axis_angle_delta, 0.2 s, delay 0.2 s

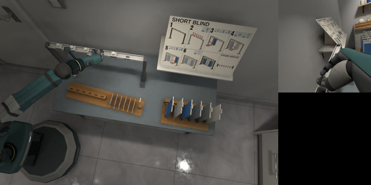R 551 632 384, -2 84 -55, 100 3 0, 0, tips 15 35 123, 16 56 124, 7 44 66. Base. Camera 834 170 1316, -3 27 -96, 99 16 1

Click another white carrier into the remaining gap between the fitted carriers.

position: 0.0 -0.1 0.6; rotation: 0.71 0.51 -0.48 1.5; thumb: 0.1 0.2 0.1; index: 0.0 -0.1 0.1; middle: -0.1 -0.1 0.9
base: 0.0 0.0 0.0
